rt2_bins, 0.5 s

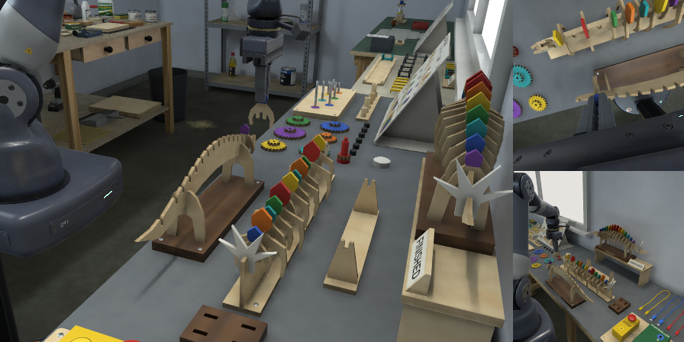R 402 316 217, 1 0 -100, 0 -100 0, 5. Base. Camera 721 -600 491, -30 86 -42, 94 35 4

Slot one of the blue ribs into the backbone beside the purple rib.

0 99 123 103 128 128 128 255 128 128 128
